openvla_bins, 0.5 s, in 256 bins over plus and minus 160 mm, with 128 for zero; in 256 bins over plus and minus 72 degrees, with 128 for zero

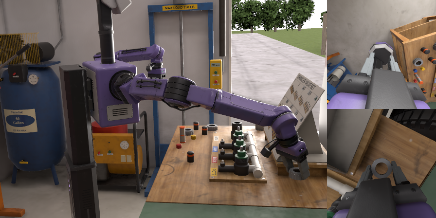R 455 211 1228, 38 84 38, 46 19 -87, 56. L -34 -108 2043, 3 97 23, 79 12 -61, 41. Base. Camera 553, -4 -97 -23

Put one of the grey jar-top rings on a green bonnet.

58 73 142 129 149 132 124 128 128 128 128 128 128 112 128 128 128
